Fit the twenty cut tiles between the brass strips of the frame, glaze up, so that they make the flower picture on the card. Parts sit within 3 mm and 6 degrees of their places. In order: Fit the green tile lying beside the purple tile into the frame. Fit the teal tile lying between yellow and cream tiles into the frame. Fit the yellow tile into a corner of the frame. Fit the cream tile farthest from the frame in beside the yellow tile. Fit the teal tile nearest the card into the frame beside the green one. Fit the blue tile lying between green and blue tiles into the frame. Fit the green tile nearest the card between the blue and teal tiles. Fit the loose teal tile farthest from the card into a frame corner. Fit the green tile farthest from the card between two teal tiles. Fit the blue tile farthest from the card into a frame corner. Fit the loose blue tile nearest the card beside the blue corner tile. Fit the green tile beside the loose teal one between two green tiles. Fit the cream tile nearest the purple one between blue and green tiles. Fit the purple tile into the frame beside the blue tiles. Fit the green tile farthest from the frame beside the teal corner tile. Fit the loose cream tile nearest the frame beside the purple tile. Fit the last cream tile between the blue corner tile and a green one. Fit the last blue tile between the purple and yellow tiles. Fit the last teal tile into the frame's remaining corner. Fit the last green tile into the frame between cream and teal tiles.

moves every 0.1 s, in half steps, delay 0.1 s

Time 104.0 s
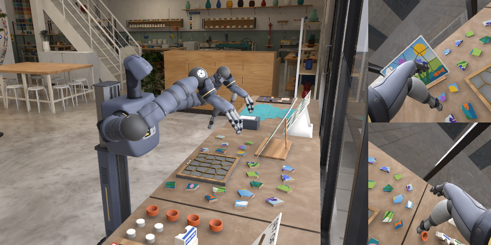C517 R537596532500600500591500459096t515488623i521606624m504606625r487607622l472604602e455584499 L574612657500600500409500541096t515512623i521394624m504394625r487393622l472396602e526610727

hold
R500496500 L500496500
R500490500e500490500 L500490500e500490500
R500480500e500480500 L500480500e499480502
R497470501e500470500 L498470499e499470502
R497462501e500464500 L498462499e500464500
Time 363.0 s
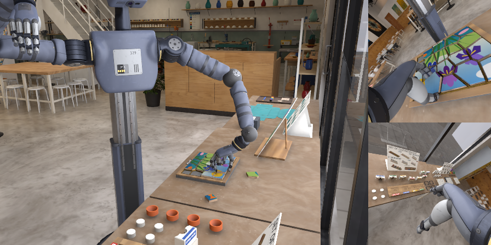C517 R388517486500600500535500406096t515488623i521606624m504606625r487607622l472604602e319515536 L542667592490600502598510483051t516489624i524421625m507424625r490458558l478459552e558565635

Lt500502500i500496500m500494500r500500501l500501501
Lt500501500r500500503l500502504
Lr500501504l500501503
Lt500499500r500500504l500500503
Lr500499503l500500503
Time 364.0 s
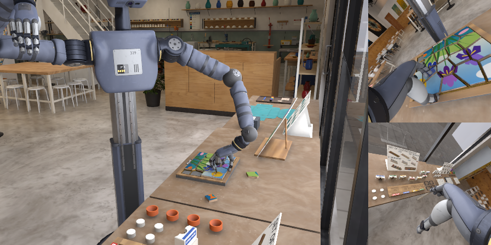C517 R388517486500600500535500406096t515488623i521606624m504606625r487607622l472604602e319515536 L542667592491600502598509483058t516490624i524417625m507417625r490458565l479460559e558565635

L506484500496500482500
L523488495r500501501
L535496491
L540504489l501500500
L532510493
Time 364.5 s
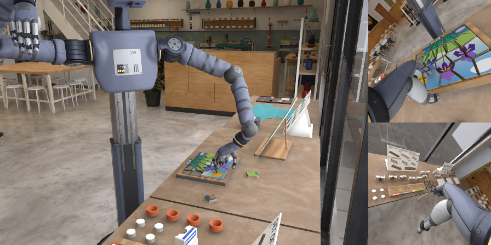C517 R388517486500600500535500406096t515488623i521606624m504606625r487607622l472604602e319515536 L548664591500600500599500483058t516490625i524417625m507417625r490460566l478461560e560561637

L514512497
L502510501
hold
hold
hold
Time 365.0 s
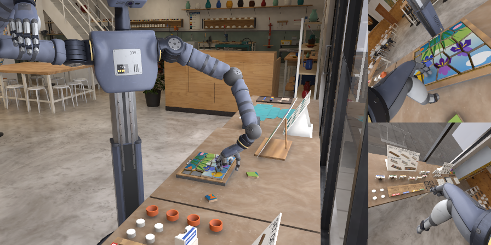C517 R387517486500600500535500406096t515488623i521606624m504606625r487607622l472604602e319515536 L551666590500600500599500483057t516490625i524417625m506417625r490460566l479461560e559563634

hold
L499482496
L494464487500496500500
L485454465500490500500
L474456442500482500500
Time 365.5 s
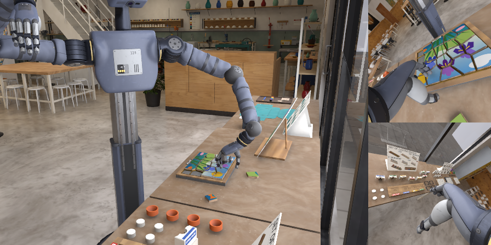C517 R388517486500600500535500406096t515488623i521606624m504606625r487607622l472604602e319515536 L550661588500600500599500486058t516490625i524417625m507417625r490460566l479461560e560561636

L464468417500476500500
L457482402500472500500
L454492396500472500500
L456498397500472500500
L456504397500470500500
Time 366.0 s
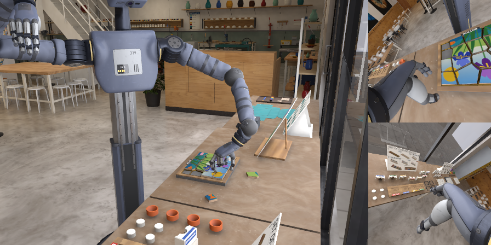C517 R388517486500600500535500406096t515488623i521606624m504606625r487607622l472604602e319515536 L539655561500600501599500512058t516490625i524417625m507417625r490460566l479461560e558564625

L456512399498470499500
L456524403498472499500
L460534409498474499500
L466538422500478500500
L473538439499482497500
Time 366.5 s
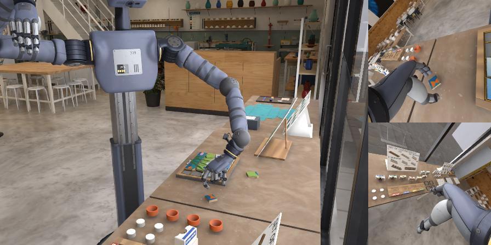C517 R388517486500600500535500406096t515488623i521606624m504606625r487607622l472604602e319515536 L528662536499600501593500536058t516490625i524417625m507417625r490460566l479461560e549574608

L484532462499488497500
L492524482
L496514492
L498506499
hold
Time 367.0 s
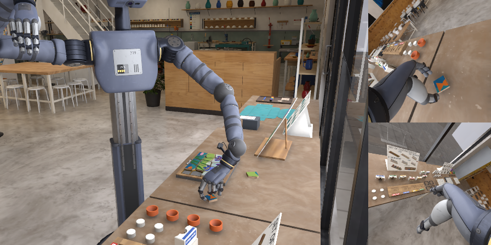C517 R388517486500600500535500406096t515488623i521606624m504606625r487607622l472604602e319515536 L525668530500600501591500541058t516490625i524417625m507417625r490460566l479461560e544577602

hold
L500486506500498500500
L500474513
L500482519
L499500521
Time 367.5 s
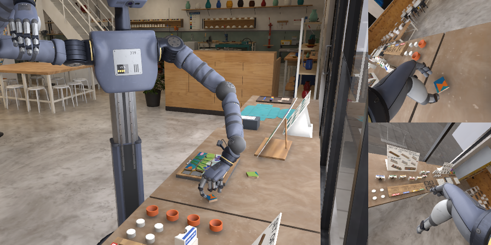C517 R388517486500600500535500406096t515488623i521606624m504606625r487607622l472604602e319515536 L525664532500600500591500542058t516490625i524417625m507417625r490460566l479461560e547575606

L500516519
L499520510
L499514504
hold
hold
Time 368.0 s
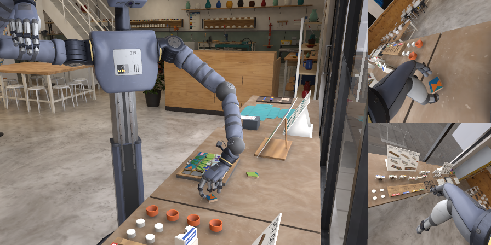C517 R388517486500600500535500406096t515488623i521606624m504606625r487607622l472604602e319515536 L525668535500600500591500542058t516490625i524417625m507417625r490460566l479461560e547576607

hold
L499514502
L499526502500502500500
L498524499500504500500
L499514497
hold
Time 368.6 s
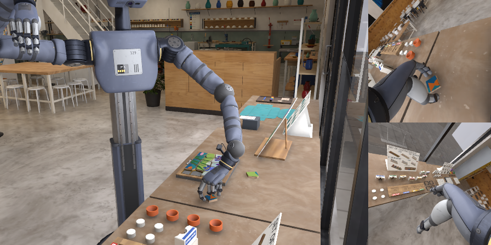C517 R388517486500600500535500406096t515488623i521606624m504606625r487607622l472604602e319515536 L525672535500600500592500540058t516490625i524417625m507417625r490460566l479461560e544579605

hold
hold
L502500501t499492500i500508500m500508500
Lt499488500i500512500m500512500
Lt500488500i500512500m500512500
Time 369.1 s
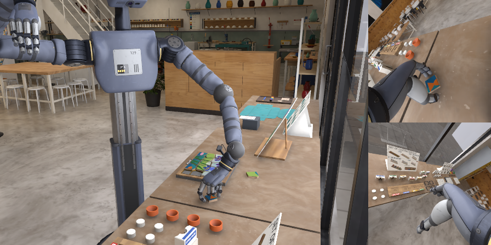C517 R388517486500600500535500406096t515488623i521606624m504606625r487607622l472604602e319515536 L525672535500600500592500540049t515486625i524421626m507422625r490460566l479461560e544579605

Lt500490500i500505500m500505500
Lt500501500i500505500m500505500
Lt500498499i500502499m500502499
Lt501494498i499504499m500503499r500500497l500500498
Lt501492498i500501499l501500497
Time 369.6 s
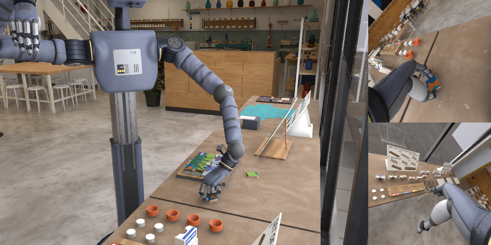C517 R388517486500600500535500406096t515488623i521606624m504606625r487607622l472604602e319515536 L525672535500600500592500540035t515480625i524430626m507430625r490460566l479461560e544579605

Lt501492499i500504500m500503500r500500497
Lm500504499r500500497l501500497
Lt500493499r500500497
Li499504499r500500497l500500498
hold
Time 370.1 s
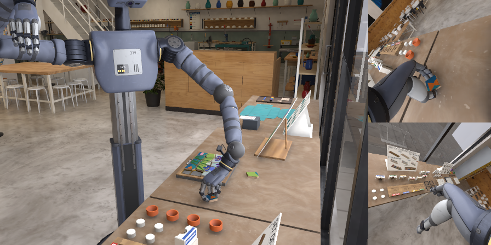C517 R388517486500600500535500406096t515488623i521606624m504606625r487607622l472604602e319515536 L525672535500600500592500540034t515479624i524430626m507430625r490460561l479461555e544579605

L499488504r500499498l500499498
L497470508500502500500
L493452521500508500500
L480440544499518502500r500499499l500499499
L471442568499528502500e543454545
